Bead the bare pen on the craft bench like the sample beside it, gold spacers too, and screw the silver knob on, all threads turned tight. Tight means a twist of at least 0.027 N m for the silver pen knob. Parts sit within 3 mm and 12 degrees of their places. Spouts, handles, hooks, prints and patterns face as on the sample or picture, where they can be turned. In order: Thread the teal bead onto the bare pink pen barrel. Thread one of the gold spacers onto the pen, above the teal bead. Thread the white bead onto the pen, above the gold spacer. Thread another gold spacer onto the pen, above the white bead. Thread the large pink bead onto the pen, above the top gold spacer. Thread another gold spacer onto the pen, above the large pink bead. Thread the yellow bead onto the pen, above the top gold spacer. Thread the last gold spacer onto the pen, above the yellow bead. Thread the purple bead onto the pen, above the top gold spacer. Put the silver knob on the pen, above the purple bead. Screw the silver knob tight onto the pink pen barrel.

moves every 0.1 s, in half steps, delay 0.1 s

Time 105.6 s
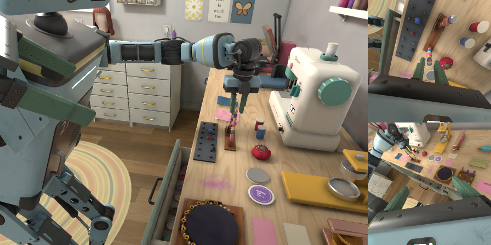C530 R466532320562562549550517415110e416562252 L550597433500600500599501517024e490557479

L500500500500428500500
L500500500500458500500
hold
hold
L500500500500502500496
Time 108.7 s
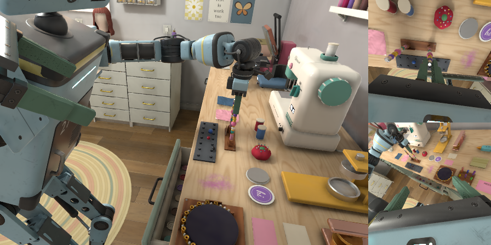C530 R466532320562562549550517415110e416562252 L550597434500600499465499406011e490555480

L500500500502540500500
L500500500500514500500
hold
hold
L500500500500528500500
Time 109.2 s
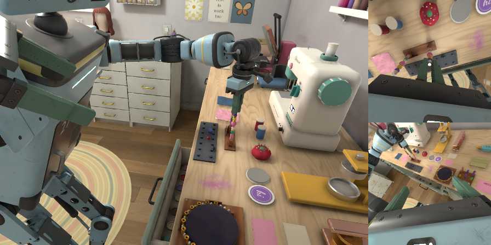C530 R466532320562562549550517415110e416562252 L550597434500600499435499424011e490555480

L500500500500560500500
L500500500502582500500
L500500500502596498500
L502500500500604498500
L502500500500606500500
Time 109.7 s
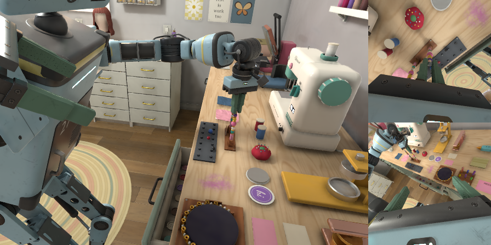C530 R466532320562562549550517415110e416562252 L550597433500600499404500471011e490554480

L500500500500606500500
L500500500500604500500
L500500500502604498500
L500500500502604498500
L500500502500604500500
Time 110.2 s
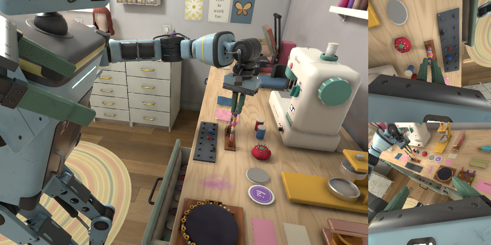C530 R466532320562562549550517415110e416562252 L550597433500600499424501565011e490554480

L500500500500604500500
L500500500500606500500
L500500500502604500500
L500500500502590500500
L500500500500572500500
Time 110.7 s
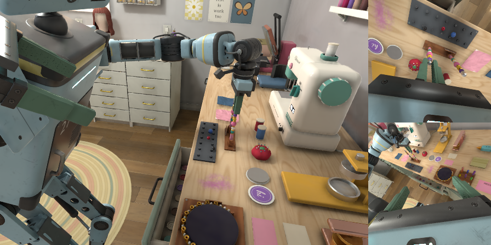C530 R466532320562562549550517415110e416562252 L550597433499600499511501599012e490553480

L500500500500542500500
hold
hold
L500500500500500500500
L500500500500504500497
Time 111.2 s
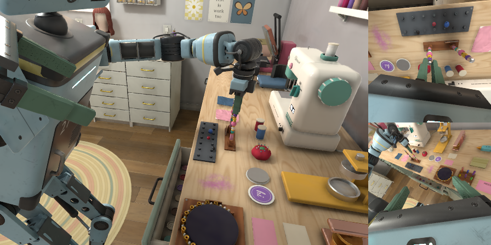C530 R466532320562562549550517415110e416562252 L550597433499600499544501590011e490553480

L500500502500516500500
L500500502500526500500
L500500500500520500500
L500500500500508500506
hold
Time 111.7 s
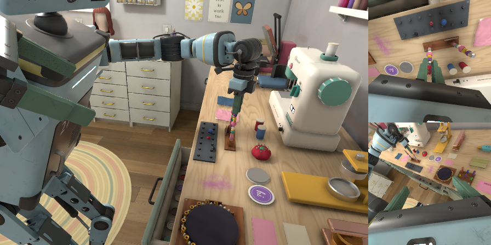C530 R466532320562562549550517415110e416562252 L550597433499600499555501583011e490553480

hold
hold
hold
L500500500500500500525
hold
hold
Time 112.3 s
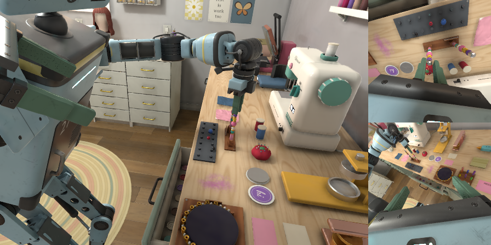C530 R466532320562562549550517415110e416562252 L550597433499600499556501583026e490553480

hold
L500496500500496500500
L500486500500490500500
L498474500500482500500
L496464499500474500500
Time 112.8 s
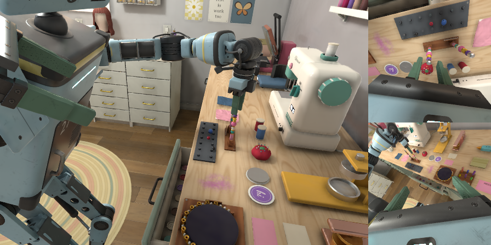C530 R466532320562562549550517415110e416562252 L550595433499600499553501585036e490552480

L491462498501470496500
L480468494502472487500
L470474494500474482500
L463476491500476478500
L459480490500478478500
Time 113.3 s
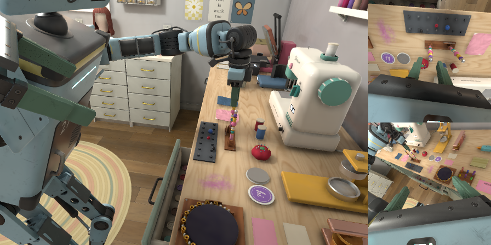C530 R466532320562562549550517415110e416562252 L546587432508600500530497595036e488548485

L459480490500478478500
L459480490502476477500
L459478490502476477500
L464482493500480480500
L474486495499484486500
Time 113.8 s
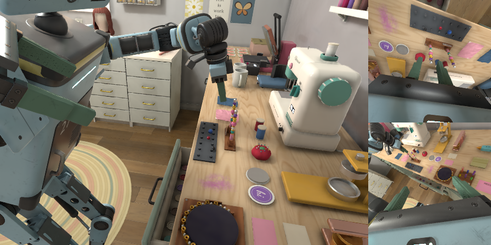C530 R466532320562562549550517415110e416562252 L535581429529595505507492599036e485546493

L485492497500490492500
hold
hold
L500500500
hold
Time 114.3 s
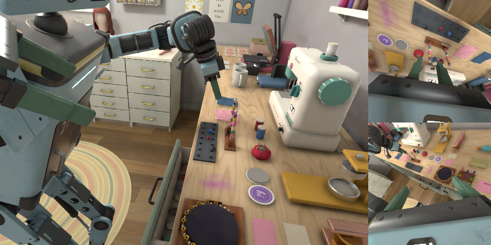C530 R466532320562562549550517415110e416562252 L531579429536593508499492600036e484545494

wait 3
L500498498
hold
L500500500
hold
hold
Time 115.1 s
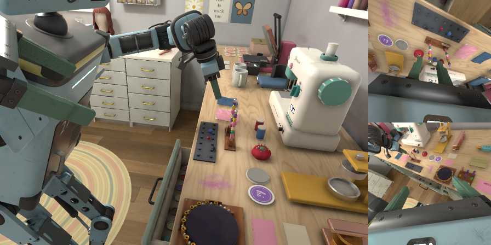C530 R466532320562562549550517415110e416562252 L531578428536593508499492600036e484544494

hold
hold
hold
hold
hold
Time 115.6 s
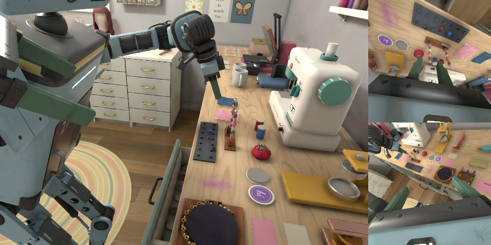C530 R466532320562562549550517415110e416562252 L531579429536593508499492600036e484544494

done
